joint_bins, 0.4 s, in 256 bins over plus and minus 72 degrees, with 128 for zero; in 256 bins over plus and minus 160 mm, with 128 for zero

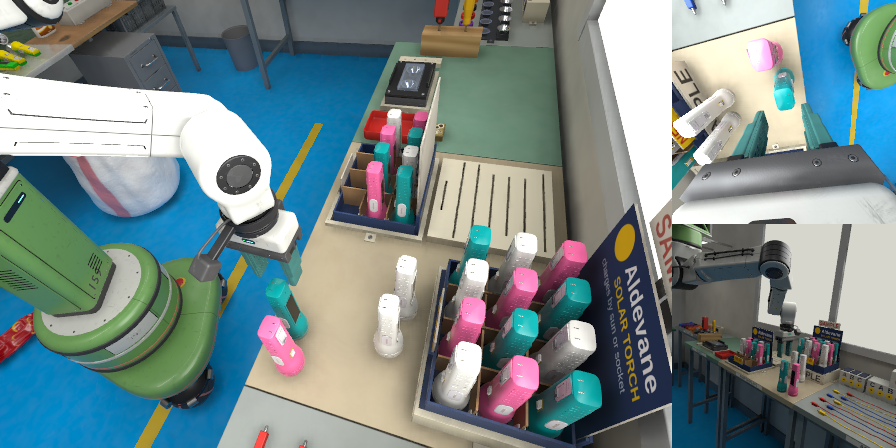R joints 90 103 -118 121 87 -60 -38, 664 -320 168, 0 0 -100, -92 39 0, 48. Torso joints 514. Base. Camera 786 -618 630, -5 63 -78, 99 -6 -11

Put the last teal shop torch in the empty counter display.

130 129 127 127 130 130 123 130 128 128 128 128
